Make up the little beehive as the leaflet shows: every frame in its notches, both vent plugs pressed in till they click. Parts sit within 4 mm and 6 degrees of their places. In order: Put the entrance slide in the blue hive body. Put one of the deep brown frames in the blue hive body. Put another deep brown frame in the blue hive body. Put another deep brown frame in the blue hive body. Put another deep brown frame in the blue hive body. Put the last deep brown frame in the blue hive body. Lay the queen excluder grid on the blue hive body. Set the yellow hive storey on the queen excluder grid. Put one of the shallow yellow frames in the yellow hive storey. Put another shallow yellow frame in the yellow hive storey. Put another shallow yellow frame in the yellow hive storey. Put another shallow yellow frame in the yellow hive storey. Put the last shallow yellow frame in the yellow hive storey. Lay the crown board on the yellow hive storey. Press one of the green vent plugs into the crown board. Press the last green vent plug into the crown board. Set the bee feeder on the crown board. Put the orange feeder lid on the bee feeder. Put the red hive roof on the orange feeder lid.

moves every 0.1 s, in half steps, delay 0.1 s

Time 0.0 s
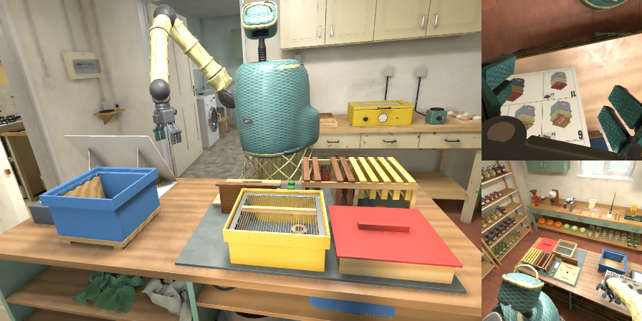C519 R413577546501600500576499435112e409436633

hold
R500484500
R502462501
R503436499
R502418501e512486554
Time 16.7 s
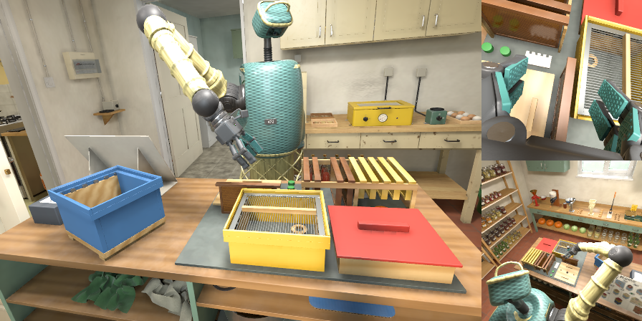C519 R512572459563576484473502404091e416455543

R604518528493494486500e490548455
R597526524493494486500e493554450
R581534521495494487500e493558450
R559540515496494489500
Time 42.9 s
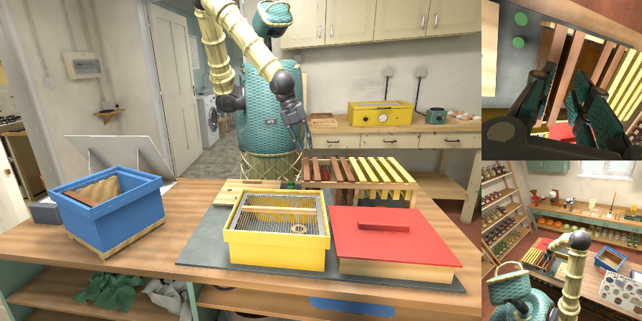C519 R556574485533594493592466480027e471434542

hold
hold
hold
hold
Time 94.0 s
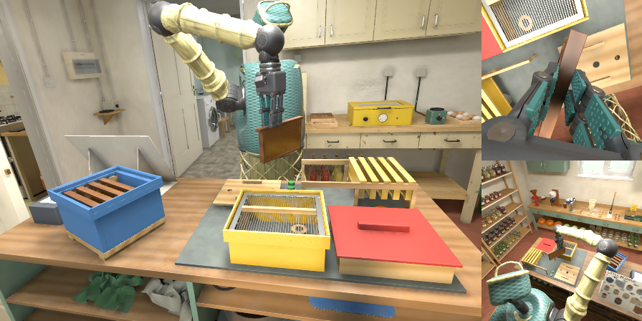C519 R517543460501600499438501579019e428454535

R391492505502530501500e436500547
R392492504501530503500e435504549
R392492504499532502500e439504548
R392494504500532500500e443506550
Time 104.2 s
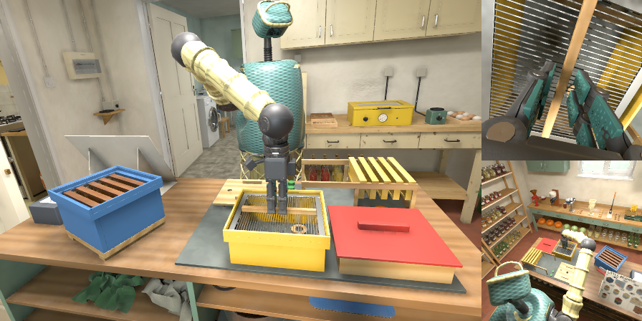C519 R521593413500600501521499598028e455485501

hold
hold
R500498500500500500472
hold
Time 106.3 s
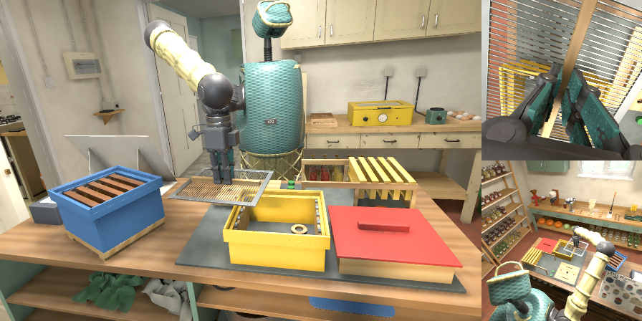C519 R479571422501600501533499594012e423471523

R396486523502508501500e439496544
R400484523502510501500e442498543
R398486524499510502500e443500546
R398488524499508502500
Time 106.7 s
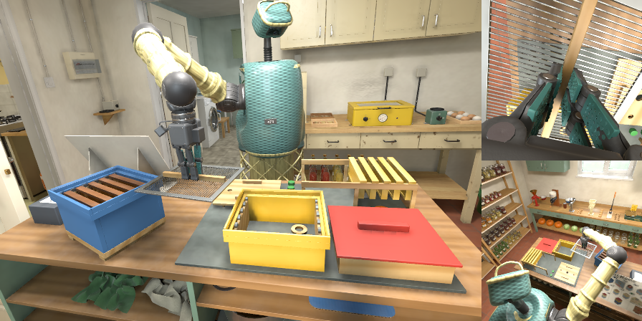C519 R457569427501600501540499592012e409471533

R396486523500508500500
R398486524502510501500
R398486524501510503500e452508546
R398486524499510502500
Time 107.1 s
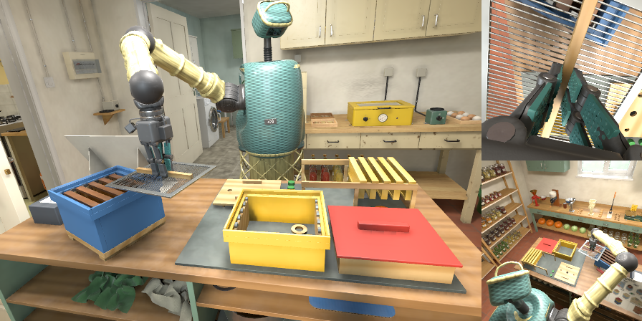C519 R434566432501600500546499589012e398472543

R396486523500508500500
R396488523500508500500
R398490524501510503500e459516540
R400496523501510503500
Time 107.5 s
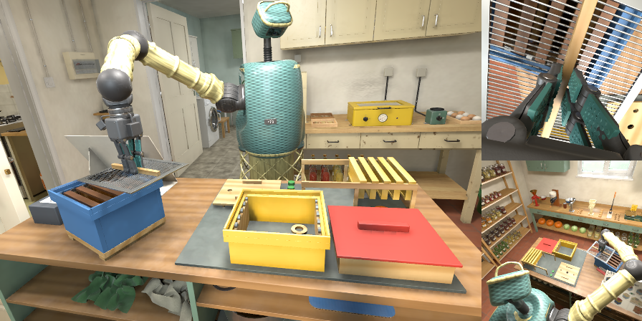C519 R411564437501600500551500586012e389475552

R406504521500508500500
R420518519500506500500
R441526516499506502500
R467528509501504503500
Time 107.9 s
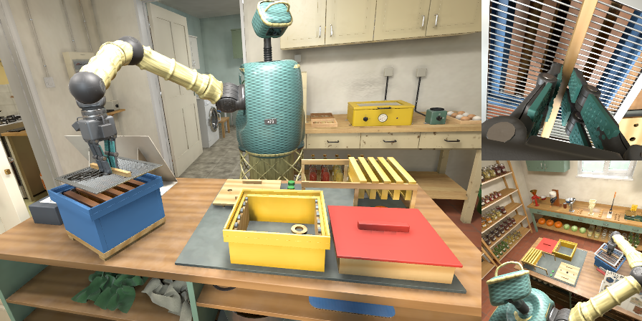C519 R392566441501600500556500583012e382479558

R487524505
R497514501
R499504502
R502498501
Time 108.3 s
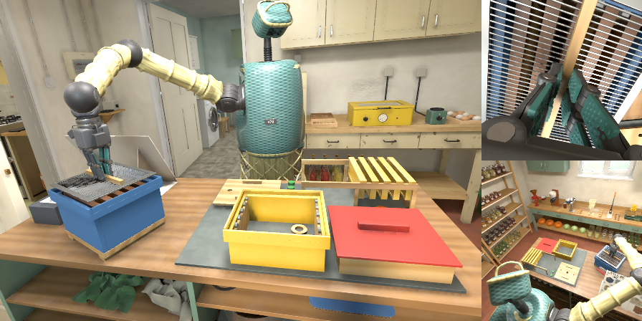C519 R389571442500600500557500582012e382480558

hold
hold
hold
R504496502e495506502
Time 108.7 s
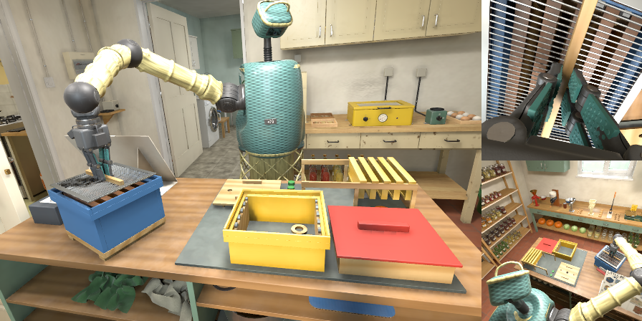C519 R389571442500600500557500582012e382480557

hold
hold
hold
R504506500
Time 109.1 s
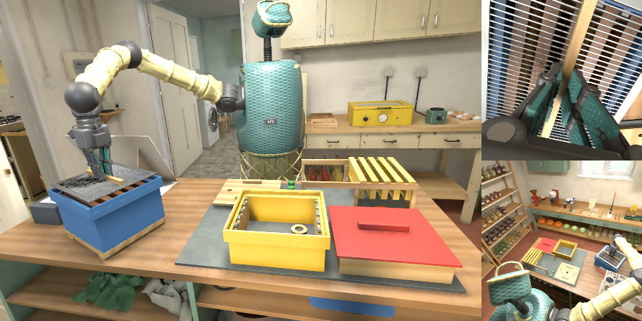C519 R389571442500600500557500582012e381481558

R504518502501500498500
R502524501
R500520500
R502518501
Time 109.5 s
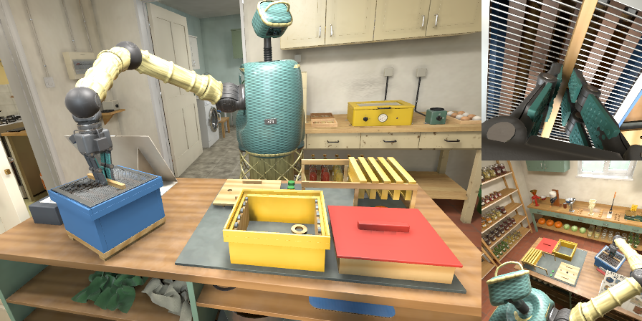C519 R389576442501600501557499582012e381482557

R502516501500500500514
R502510501
hold
hold
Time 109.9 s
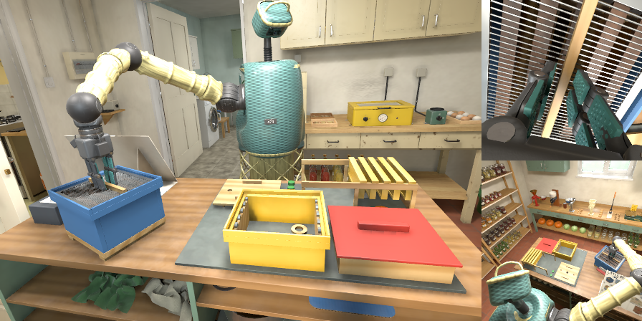C519 R389578442501600501557499582026e381483556

hold
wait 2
R502476501
R504450500
R518436500500498500500
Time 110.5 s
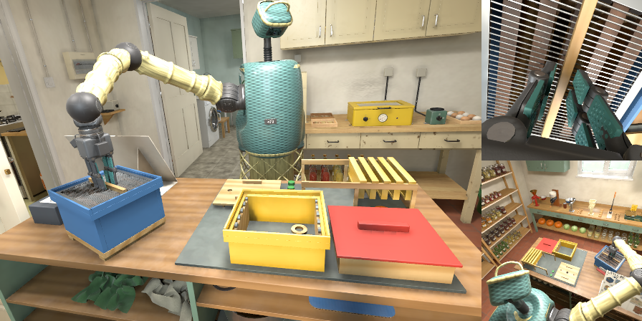C519 R389575442501600501557499582026e381481557

R538440500e511476505
R568456497499494502500e517476497
R590472497499492502513e526472488
R604486496502492501500e531474482
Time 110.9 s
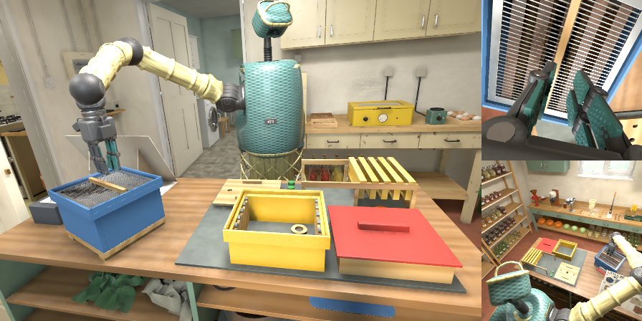C519 R399564442501600500555500584026e385475557

R608492496500492500500e531478477
R608500496500490500500e533480473
R608504496501490498500e534480470
R613506496501490498500e538482467
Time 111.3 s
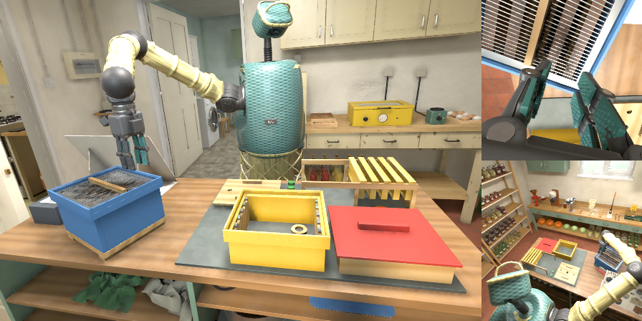C519 R422563441500600501549500587039e393470551

R613506496501492498500e541484466
R610506497500492500500e541484466
R607504498498492499500
R607506498499490497500
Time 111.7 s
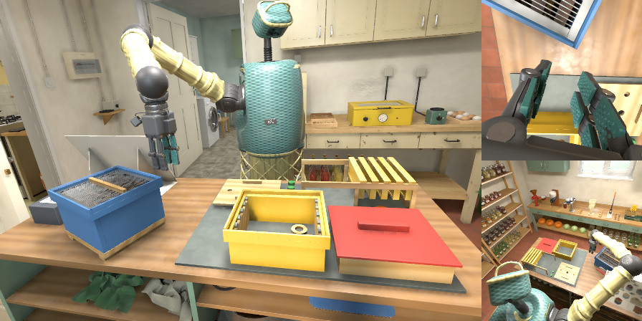C519 R446565441500600501543499590039e402466544

R608506496501490498500
R610506497500492500500e552492461
R610504497498492499500
R607506498499492497500
